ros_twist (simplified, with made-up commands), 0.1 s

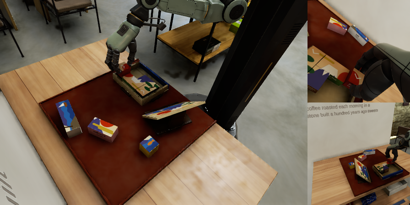R 563 53 86, 1 0 -100, 89 45 0, 38, tips 20 26 148, 30 84 150, 8 84 150, -13 52 67. Base. Camera 667 674 591, -26 -61 -75, -96 28 10

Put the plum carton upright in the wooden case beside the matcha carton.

twist: {linear: {x: -0.001, y: -0.004, z: -0.049}, angular: {x: 0.00, y: 0.04, z: 0.01}}
gripper: {position: 0.024}
thumb: {thumb_x: 0.000, thumb_y: 0.000, thumb_z: 0.000}
index: {index_x: 0.000, index_y: 0.000, index_z: 0.000}
middle: {middle_x: 0.000, middle_y: 0.000, middle_z: 0.000}
ring: {ring_x: 0.000, ring_y: 0.000, ring_z: 0.000}
cmd_vel: {linear: {x: 0.000, y: 0.000}, angular: {z: 0.00}}
